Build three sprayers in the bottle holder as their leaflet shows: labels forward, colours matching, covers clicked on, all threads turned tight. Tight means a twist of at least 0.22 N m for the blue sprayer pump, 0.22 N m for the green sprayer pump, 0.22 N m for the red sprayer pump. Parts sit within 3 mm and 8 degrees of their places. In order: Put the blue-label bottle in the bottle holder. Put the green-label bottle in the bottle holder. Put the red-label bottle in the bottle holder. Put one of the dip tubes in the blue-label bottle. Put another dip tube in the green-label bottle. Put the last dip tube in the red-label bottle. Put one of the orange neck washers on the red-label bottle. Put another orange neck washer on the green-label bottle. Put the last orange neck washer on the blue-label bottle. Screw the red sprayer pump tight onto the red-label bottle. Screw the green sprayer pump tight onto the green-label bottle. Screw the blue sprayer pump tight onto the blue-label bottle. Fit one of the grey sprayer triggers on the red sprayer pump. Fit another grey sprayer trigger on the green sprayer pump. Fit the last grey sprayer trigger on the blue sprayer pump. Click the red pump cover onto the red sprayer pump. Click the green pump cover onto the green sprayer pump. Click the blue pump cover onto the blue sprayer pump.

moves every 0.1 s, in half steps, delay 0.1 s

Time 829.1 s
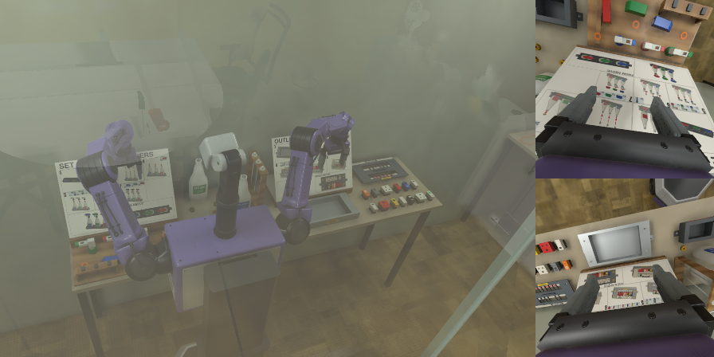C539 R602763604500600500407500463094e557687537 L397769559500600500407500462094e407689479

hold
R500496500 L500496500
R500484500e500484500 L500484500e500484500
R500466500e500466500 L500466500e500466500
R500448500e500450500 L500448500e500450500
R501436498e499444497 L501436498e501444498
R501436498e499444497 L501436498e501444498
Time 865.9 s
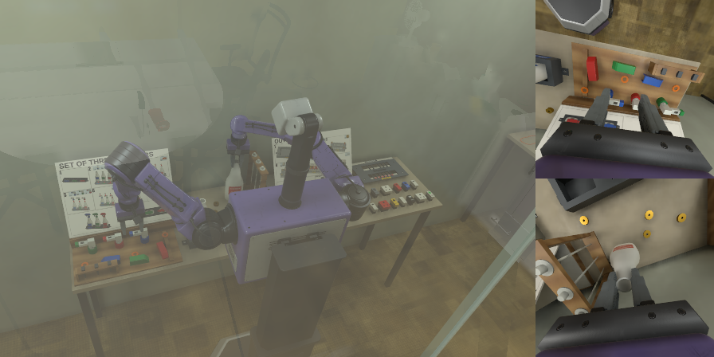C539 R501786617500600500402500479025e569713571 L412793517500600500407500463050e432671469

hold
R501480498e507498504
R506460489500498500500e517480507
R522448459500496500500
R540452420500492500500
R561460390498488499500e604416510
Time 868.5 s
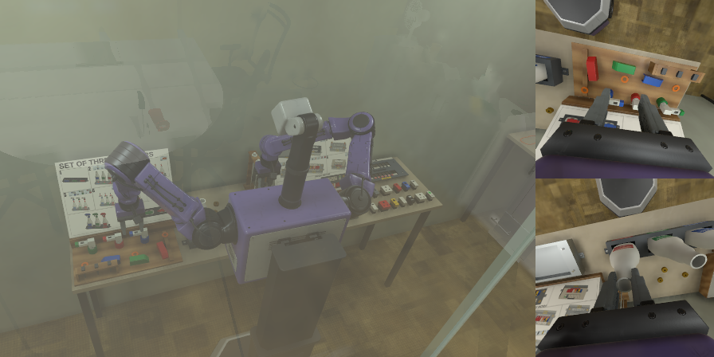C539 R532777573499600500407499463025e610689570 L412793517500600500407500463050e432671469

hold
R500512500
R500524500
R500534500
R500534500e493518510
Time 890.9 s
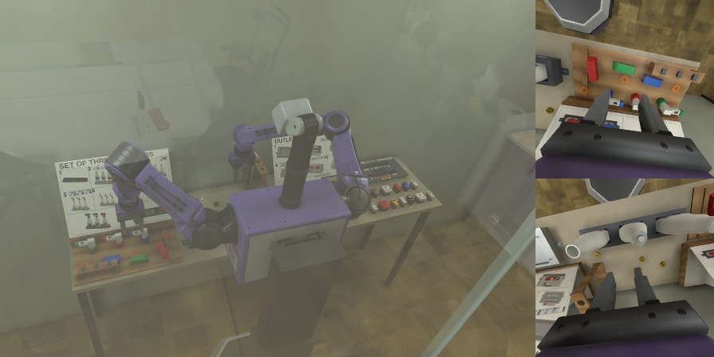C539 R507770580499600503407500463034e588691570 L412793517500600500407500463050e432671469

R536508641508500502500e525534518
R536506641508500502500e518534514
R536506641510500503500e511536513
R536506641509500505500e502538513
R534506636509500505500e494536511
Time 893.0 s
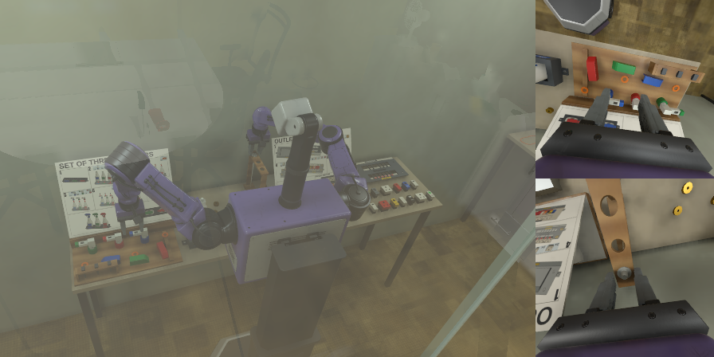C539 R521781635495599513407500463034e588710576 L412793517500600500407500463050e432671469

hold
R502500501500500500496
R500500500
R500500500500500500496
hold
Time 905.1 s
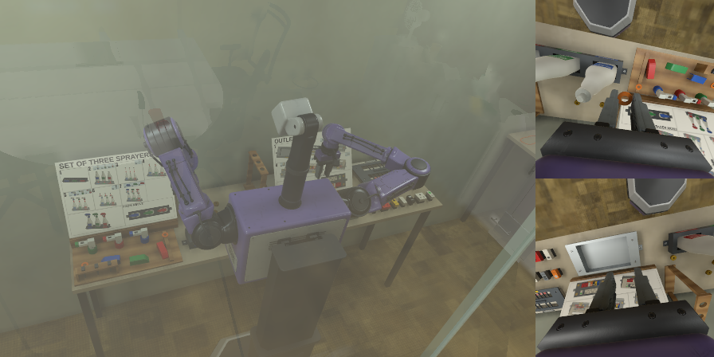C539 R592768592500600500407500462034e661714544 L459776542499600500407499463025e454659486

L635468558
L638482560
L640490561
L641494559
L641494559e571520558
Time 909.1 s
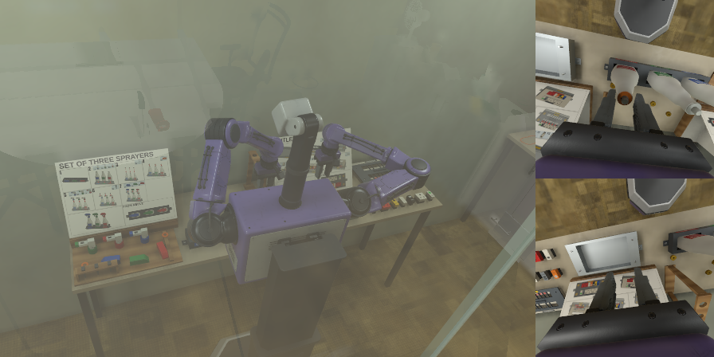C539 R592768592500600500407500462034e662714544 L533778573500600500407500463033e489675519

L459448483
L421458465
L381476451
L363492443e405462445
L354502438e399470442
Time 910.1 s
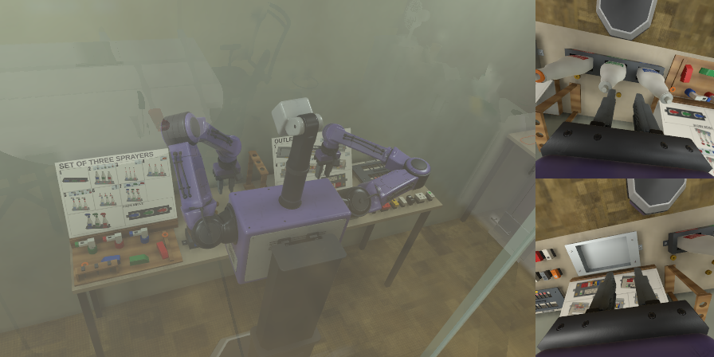C539 R593768592500600500407500462034e662714544 L490770556501600500407501463033e460662497

L354520438e422510425
L358532438e428518430
L360548439e433528439
L364558441e437534448
L367566443e441538457
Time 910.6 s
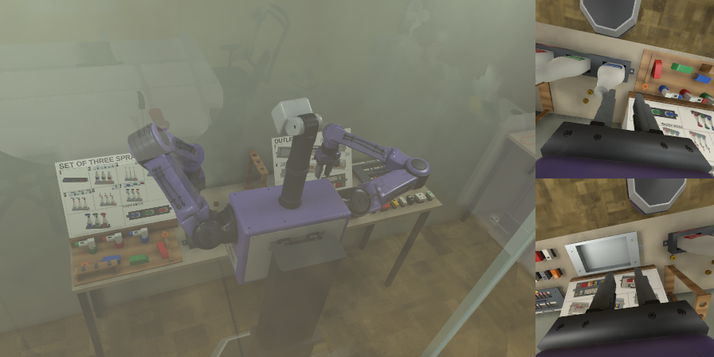C539 R592768592500600500407500462034e662714544 L459775542501600500407501463033e442665481

L369570444e444542461
L369574444e446548465
L369574444e447552463
L369574444e450556462
L369574444e452560463
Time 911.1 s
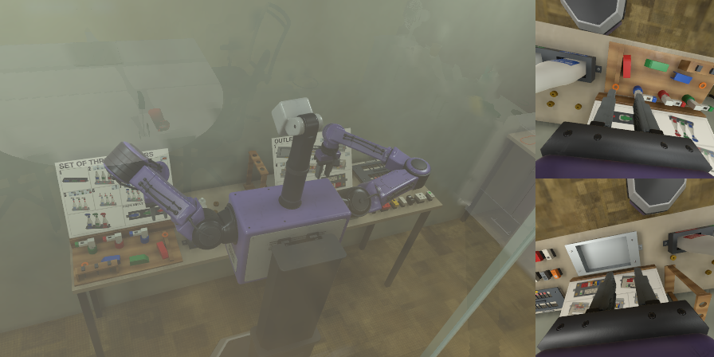C539 R592768592500600500407500462034e662714544 L431790531501600500407501463033e429675471

L367574443e456566463
L367574443e458570464
L367574443e462576464
L369574444e464582465
L369574444e469590465
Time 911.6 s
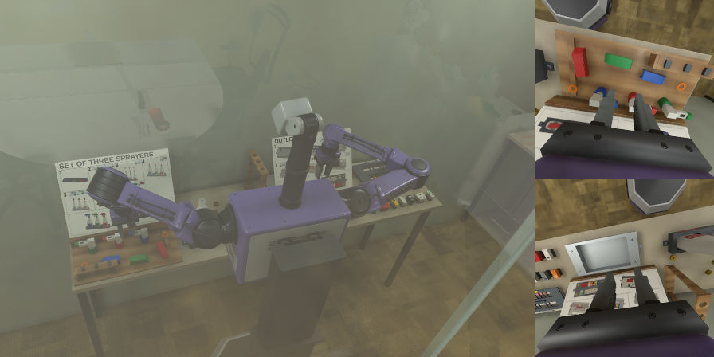C539 R592768592500600500407500462034e662714544 L403806519501600500407501463033e419690463

L369574444
L372572446
L380568445
L402554455
L427540466501500503500
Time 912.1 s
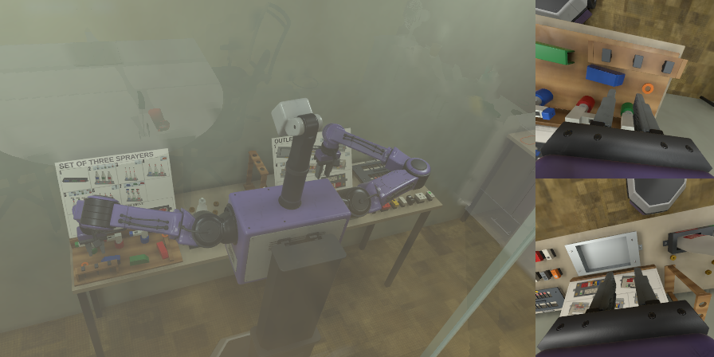C539 R592768592500600500407500462034e662714544 L376821508501600500407501463033e413711458

L459522483
L481508492
hold
hold
hold
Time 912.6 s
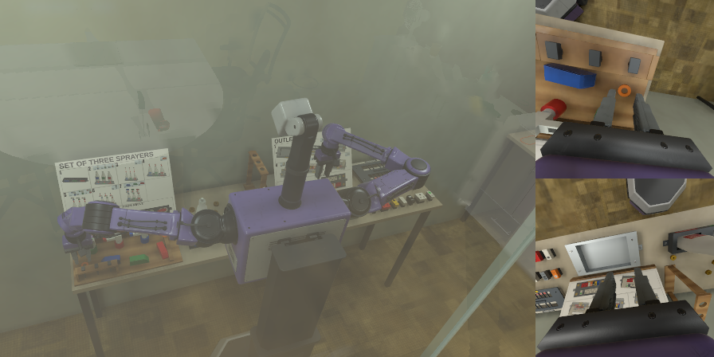C539 R592768592500600500407500462034e662714544 L366826503500600500407500463033e412716460

L501516498
L504532497
L504540497
L501536498
L500522500
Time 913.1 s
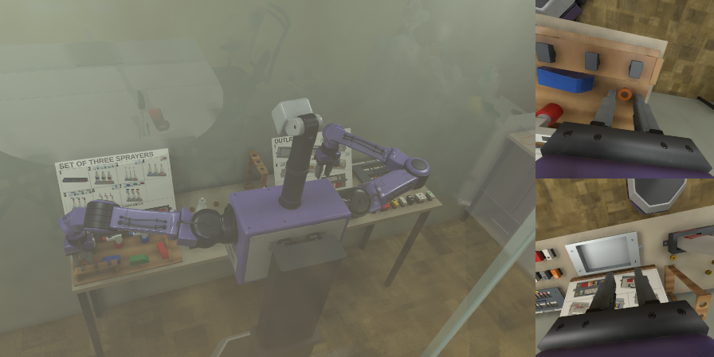C539 R592768592500600500407500462034e662714544 L367831503500600500407500463033e412718462

hold
hold
hold
L500500500500500500497
hold
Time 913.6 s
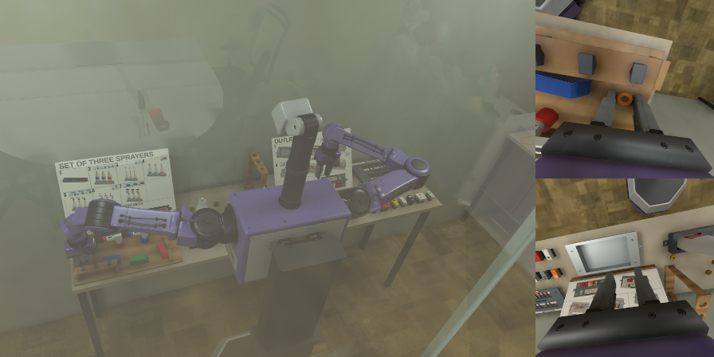C539 R592768592500600500407500462034e662714544 L367833503500600500407500463033e412719464

hold
L500500500500500500497
hold
L500500500500500500497
hold
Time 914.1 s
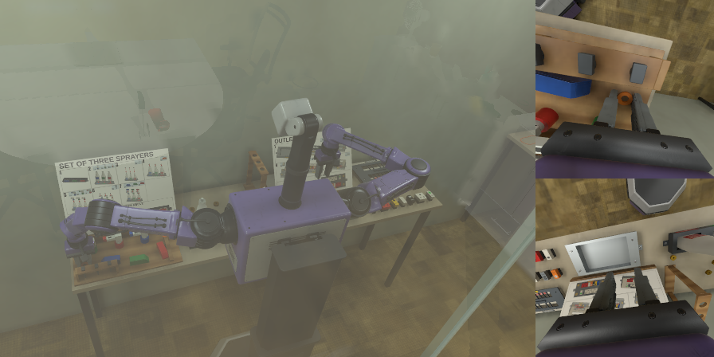C539 R592768592500600500407500462034e662714544 L367834503500600500407500463027e412719464

hold
L500500500500500500497
hold
L500500500500500500496
L500500500500500500508
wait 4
L500478500
L506458501e502482462
L530442511e505484430
L559440520e510510408
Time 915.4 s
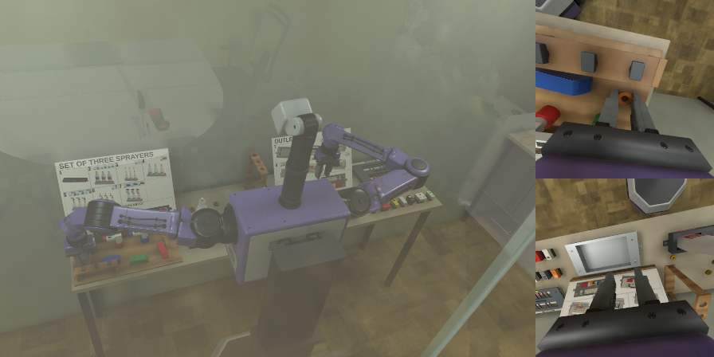C539 R592768592500600500407500462034e662714544 L367831503500600500407500463025e412718462

L577444530e518562385
L579450535e527600394
L574456535e527594424
L573456534e521560457
L589448538e512526477
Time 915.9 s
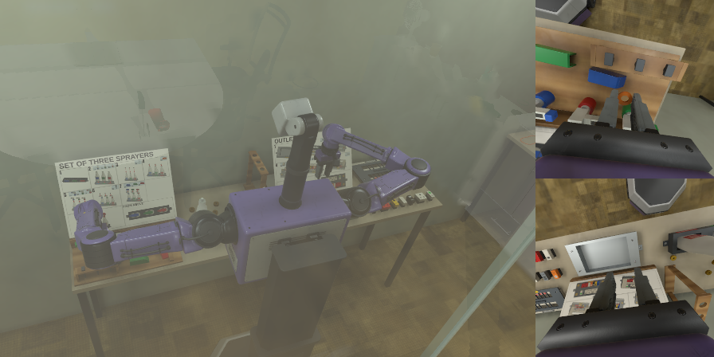C539 R592768592500600500407500462034e662714544 L381819509500600501407500463025e416730441

L605440545e506510489
L620432550
L625430550
L627428551
L625430550
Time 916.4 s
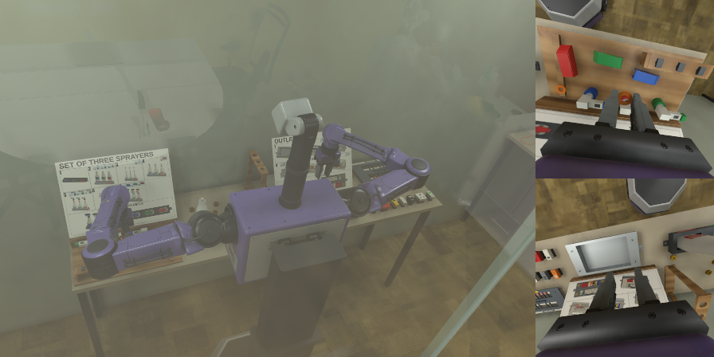C539 R593768592500600500407500462034e662714544 L404806519499600500407500463025e417732438

L626430553
L626430553
L626430553
L627430551
L627430551
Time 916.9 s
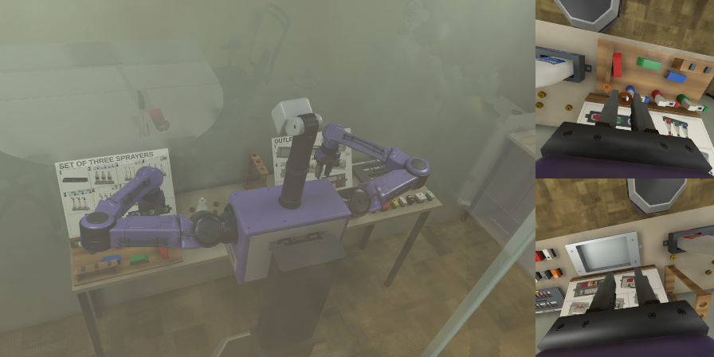C539 R592768592500600500407500462034e662714544 L430791530499600500407499463025e413715451

L626432553
L627436554e534404606
L631440556e545414608
L635448556e555426611
L637458557e565434612
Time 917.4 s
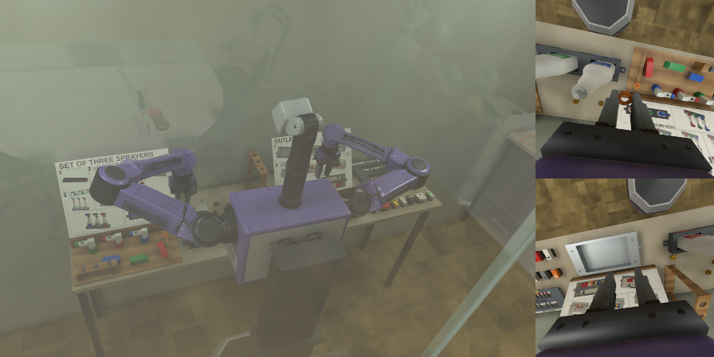C539 R592768592500600500407500462034e661714544 L457776542499600500407499463025e418693474

L639470558e576446613
L641478559e584458610
L637484557e588470603
L630486553e585480591
L606490543e572488570
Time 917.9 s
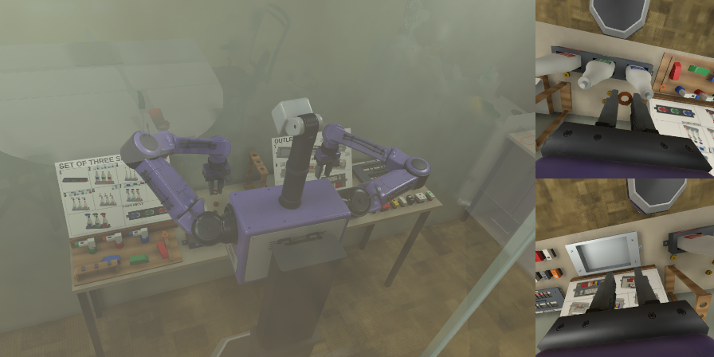C539 R592768592500600500407500462034e662714544 L487769555499600500407499463025e435681498

L577492530e553494549
L543496516
hold
hold
L500500500
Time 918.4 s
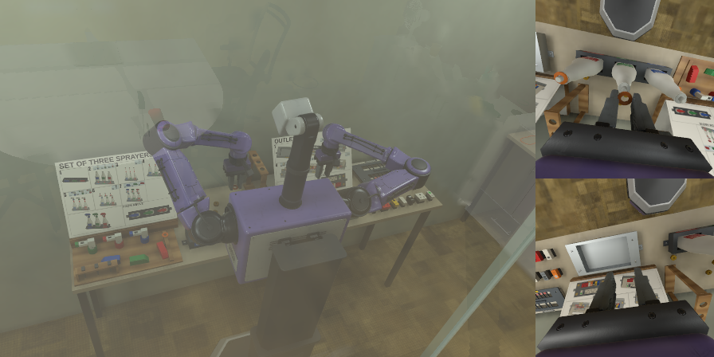C539 R593768592500600500407500462034e662714544 L502767561500600500407500463025e446679508

hold
L502502501
L500512500
L500526500
L498536499
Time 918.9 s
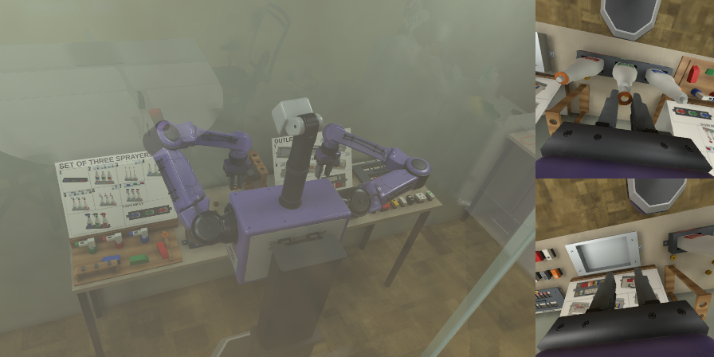C539 R593768592500600500407500462034e662714544 L503768561500600500407500463025e446679508

L500540500
L500534500
L500526500e499514511
L500520500e496514507
L500516500
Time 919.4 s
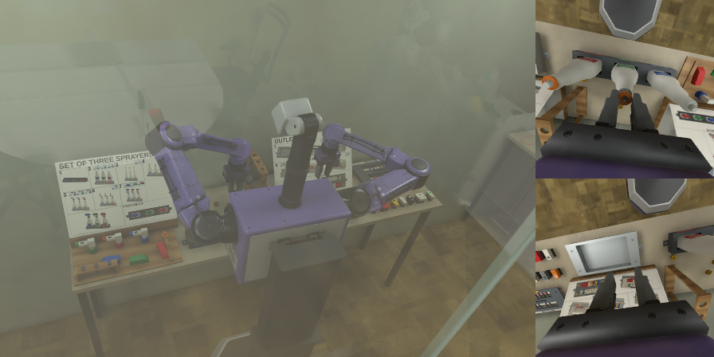C539 R592768592500600500407500462034e662714544 L503776561500600500407500463025e447682511

L500510500
hold
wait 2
L500500500500500500510
L500500500500500500508
hold
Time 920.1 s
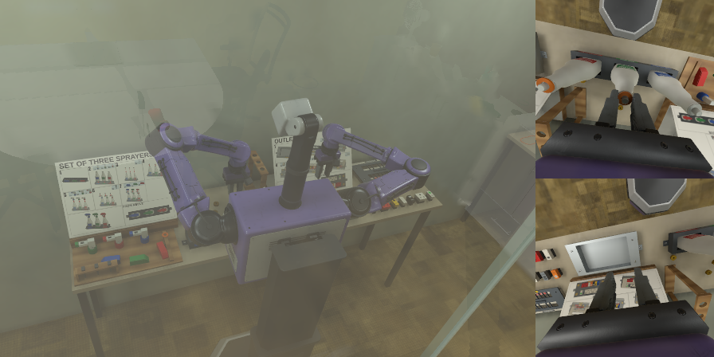C539 R592768592500600500407500462034e662714544 L503778561500600500407500463025e447683512

hold
hold
hold
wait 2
L498480499
L494460499
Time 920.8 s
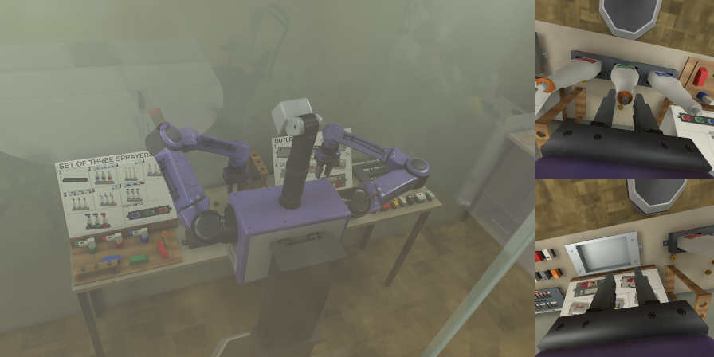C539 R592768592500600500407500462034e662714544 L503778561500600500407500463033e447683512

L467444494
L433446485e450486441
L392462477e425502424
L366484472e414518416
L352500471e415528409
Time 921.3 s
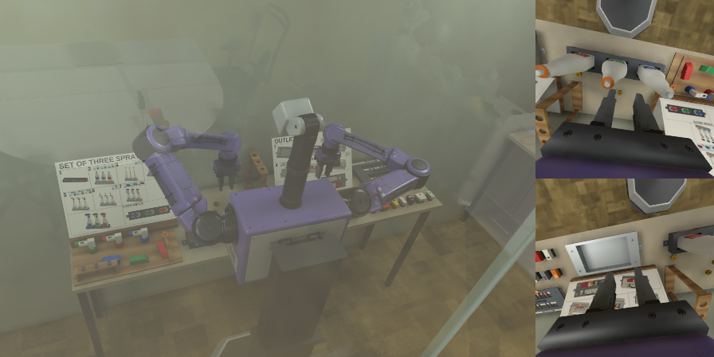C539 R593768592500600500407500462034e662714544 L490768559500600501407501463033e440680503

L352508471e423536410
L364526471e435544418
L376550473e445552432
L399584478e456558459
L416614483e466562482
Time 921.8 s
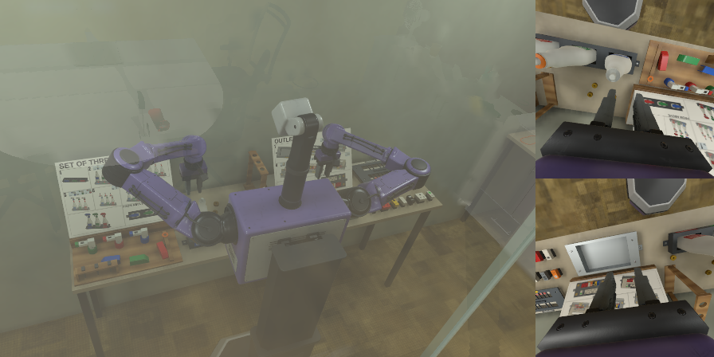C539 R593768592500600500407500462034e662714544 L461773552501600500407501463033e423689484

L431632486e475562500
L434638488e479562505
L435638486e484562509
L435638486e488562514
L438634485e492558516
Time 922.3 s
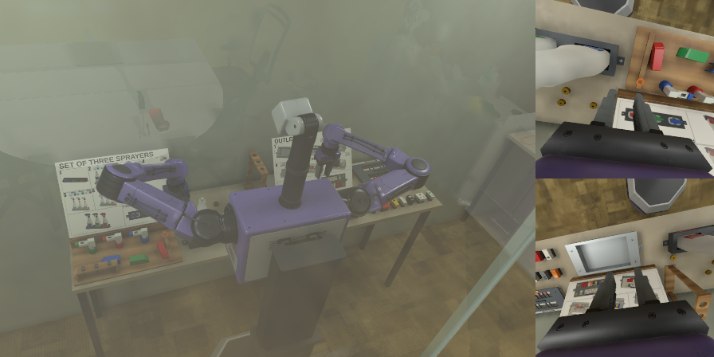C539 R592768592500600500407500462034e662714544 L445801550501600499407500463033e417702483

L441624487e495556518
L453600491e497546514
L465572493e499534511
L482540495e499522506
hold
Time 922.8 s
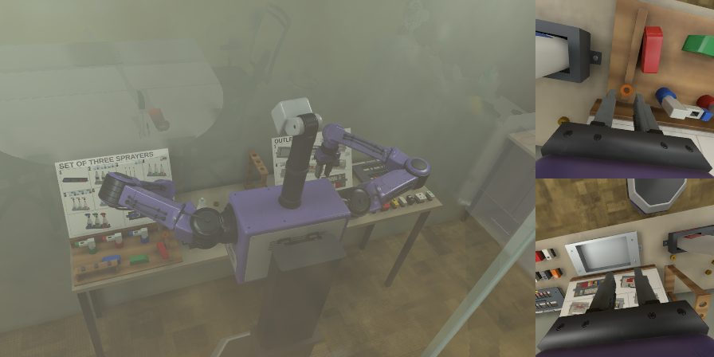C539 R592768592500600500407500462034e662714544 L435823547501600499407500463033e416713486

L498504499
hold
hold
L500516500
L500530500
L501540498
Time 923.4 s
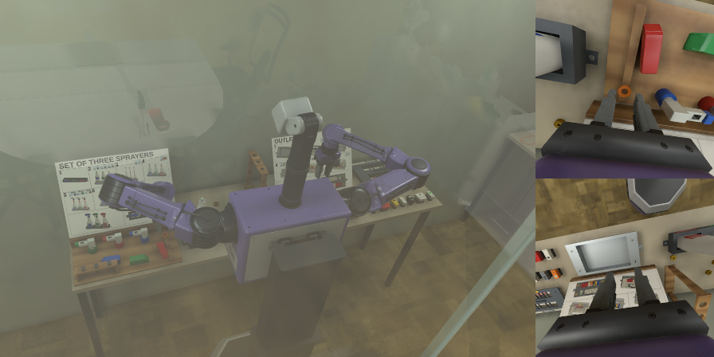C539 R592768592500600500407500462034e662714544 L434825547500600500407500463033e416715487

L500534500
L500524500
hold
hold
hold
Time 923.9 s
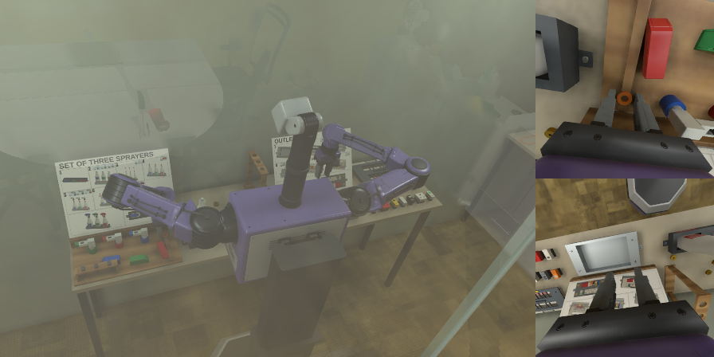C539 R592768592500600500407500462034e662714544 L434832547500600500407500463033e417717490

L500498500500500500497
hold
L500500500500500500497
hold
L500500500500500500497
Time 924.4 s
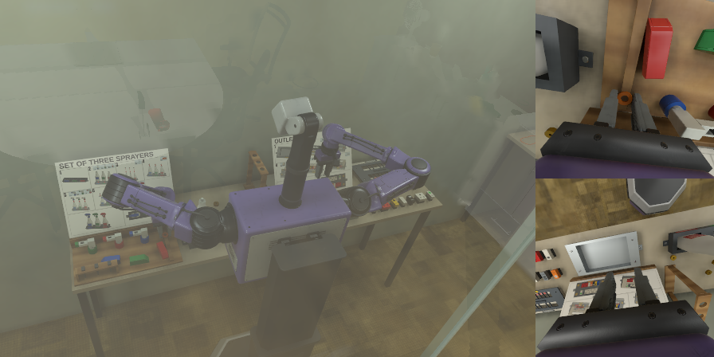C539 R592768592500600500407500462034e662714544 L434831547500600500407500463027e417717490

hold
hold
hold
L503478499
L507452499
L522414501e494460469
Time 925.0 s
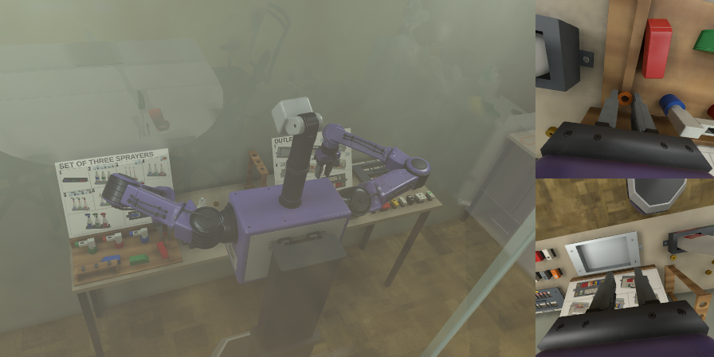C539 R592768592500600500407500462034e662714544 L435830547500600500407500463025e417717490

L540388501e493454462
L557368503
L566360503
L571358504
L571358504e515436485
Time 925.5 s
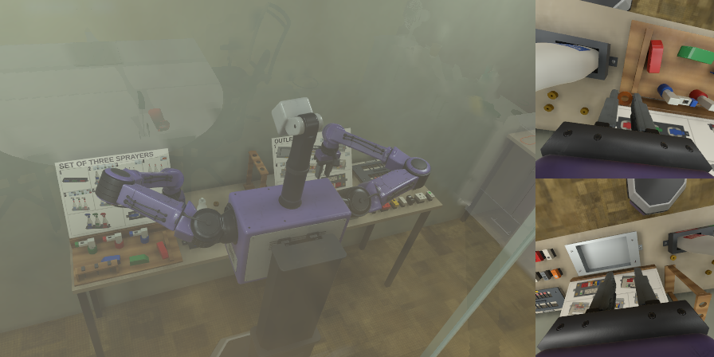C539 R592768592500600500407500462034e662714544 L445804548500600501407500463025e416706483

L571358504e518438487
L571362504e522440493
L580376502e528436506
L588396504e536436521
L586430505e536448530
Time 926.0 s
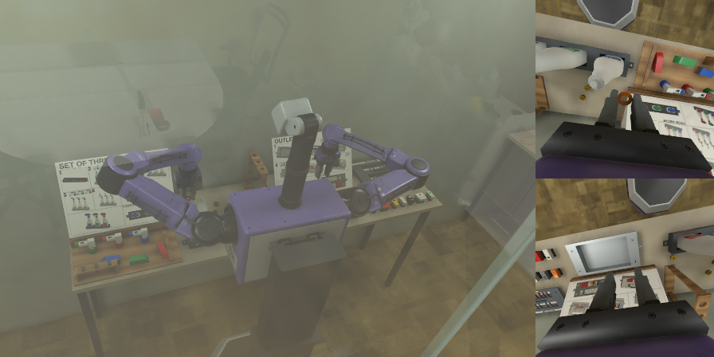C539 R592768592500600500407500462034e662714544 L461775549500600501407500463025e420692480

L572460504e531464532
L544484503
L521496500
hold
hold
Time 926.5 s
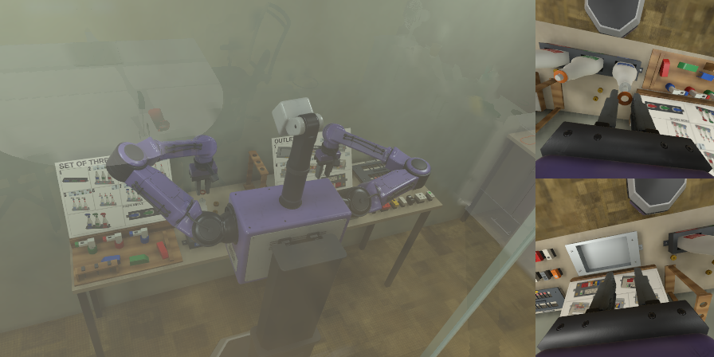C539 R593768592500600500407500462034e662714544 L472767549500600500407500463025e426685485

L500500500
L500502500
L500512500
L498524499
L498536499
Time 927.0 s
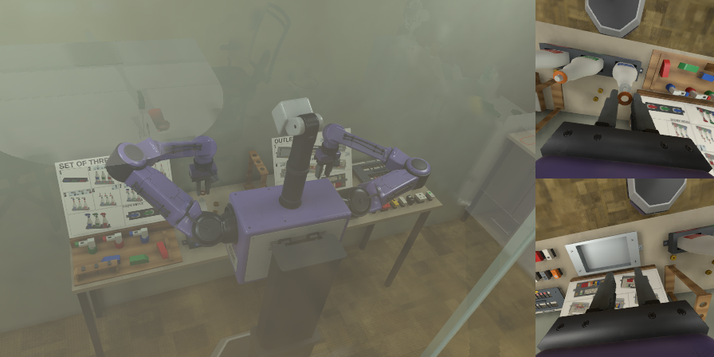C539 R593768592500600500407500462034e662714544 L472769549500600500407500463025e426685485

L498540499
L500536500
L500526500
L500518500
L500516500
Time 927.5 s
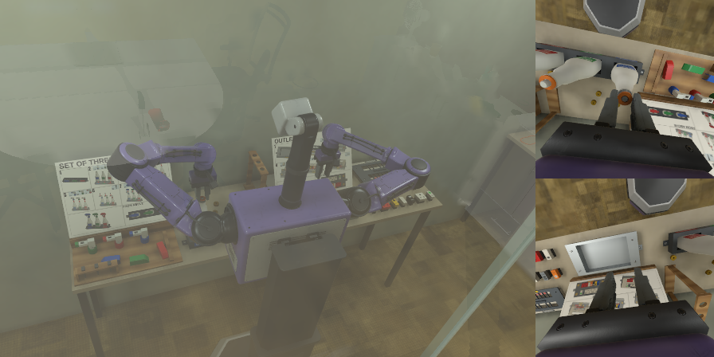C539 R592768592500600500407500462034e662714544 L472776549500600500407500463025e426687488

hold
hold
hold
hold
L501500498500500500508
hold
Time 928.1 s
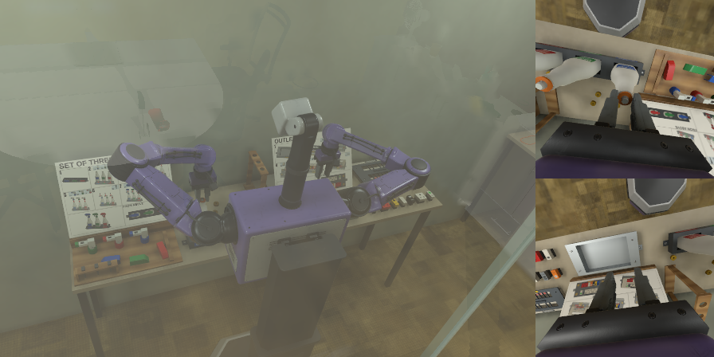C539 R592768592500600500407500462034e662714544 L472778549500600500407500463025e425687489

hold
hold
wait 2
L500480500e496498491
L494462499500502500500e493494478
L464462492500520500500e478510457
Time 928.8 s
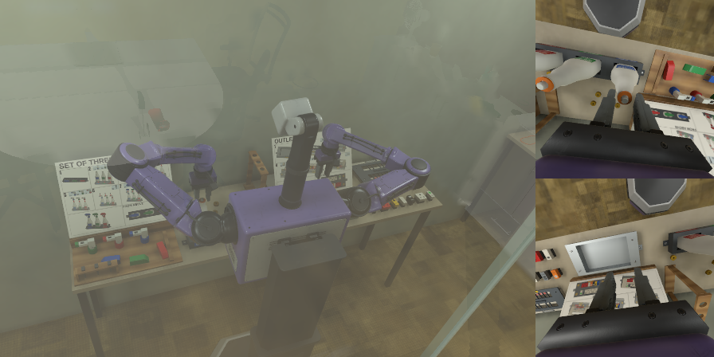C539 R592768592500600500407500462034e662714544 L472776549500600500407500463033e425687489

L425484483500540500500e461534436
L391518474500560500500e449562421
L375546470500568500500e449578416
L370564467500572500500e457586418
L369570469499572502500e468582424
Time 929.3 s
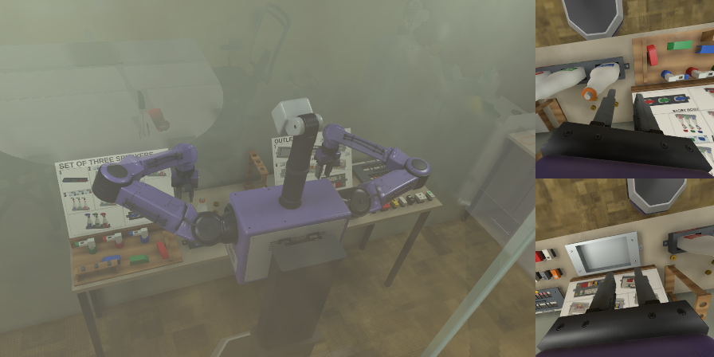C539 R592768592500600500407500462034e662714544 L454777545501600500400501498033e418696475

L370572467499572502500e478576427
L370572467499572502500e486568433
L370572467501574503500
L367572468501574503500
L369572469501574503500
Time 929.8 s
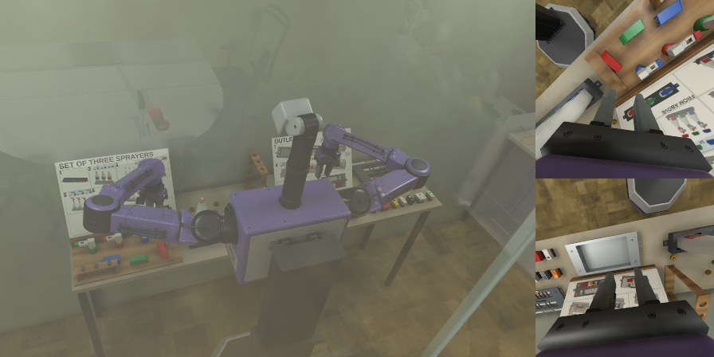C539 R592768592500600500407500462034e662714544 L426792538501600500414501550033e412712460

L369570469501572503500
L374568469501570503500
L382564471501566503500
L406552477501552503500
L432536484501538503500
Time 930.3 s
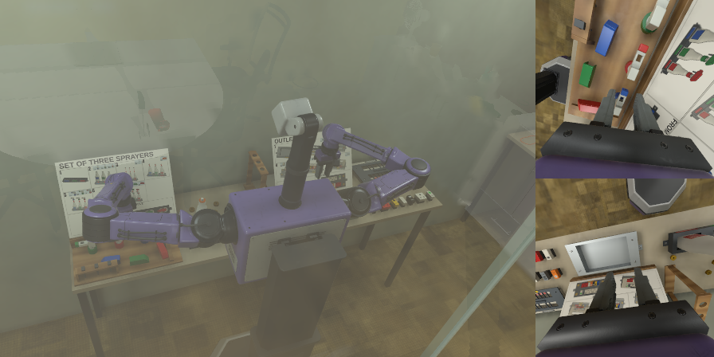C539 R592768592500600500407500462034e662714544 L399807532501600500450500587033e412718456

L461520493501522503500
hold
hold
hold
hold
